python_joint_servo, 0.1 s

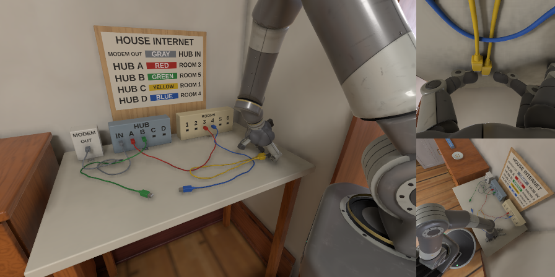R joints -9 29 -38 127 -36 32 17, 400 -313 827, -14 -49 -86, 91 -42 8, 29, tips 0 -27 157, 30 124 157, 0 26 160, -30 124 157. Torso joints 661. Base. Camera 164 402 1223, 55 -72 -42, -79 -61 1
arm.servo_j([-0.154, 0.503, -0.672, 2.212, -0.630, 0.563, 0.296])
arm.gripper.move(0.029)
arm.move_thumb(0.000, -0.027, 0.157)
arm.move_index(0.030, 0.124, 0.157)
arm.move_middle(0.000, 0.026, 0.160)
arm.move_ring(-0.030, 0.124, 0.157)
torso.move(0.661)
base.move(0.000, 0.000, 0.000)

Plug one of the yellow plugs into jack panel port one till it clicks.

arm.servo_j([-0.158, 0.511, -0.674, 2.214, -0.629, 0.547, 0.312])
arm.gripper.move(0.012)
arm.move_thumb(0.000, -0.021, 0.158)
arm.move_index(0.030, 0.123, 0.158)
arm.move_middle(0.000, 0.016, 0.159)
arm.move_ring(-0.030, 0.124, 0.158)
